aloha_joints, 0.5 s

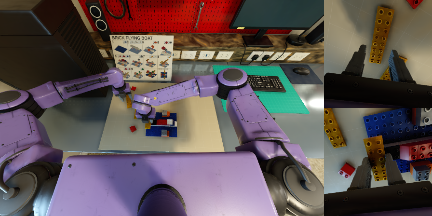R joints 86 6 74 103 56 90 75, 341 75 77, 0 0 -100, -6 -100 0, 31. L joints 85 49 74 98 -71 -84 -94, 506 225 61, 0 0 -100, 21 -98 0, 47. Torso joints 838. Base. Head -1 63. Camera 113 -1 684, 45 -1 -89, -2 -100 0
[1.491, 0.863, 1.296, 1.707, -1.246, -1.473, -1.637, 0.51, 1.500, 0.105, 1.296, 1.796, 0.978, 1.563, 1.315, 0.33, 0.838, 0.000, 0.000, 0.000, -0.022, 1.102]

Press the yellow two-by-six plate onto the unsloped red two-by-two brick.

[1.490, 0.862, 1.297, 1.702, -1.244, -1.473, -1.641, 0.51, 1.467, 0.098, 1.271, 1.771, 0.958, 1.534, 1.320, 0.00, 0.838, 0.000, 0.000, 0.000, -0.022, 1.100]
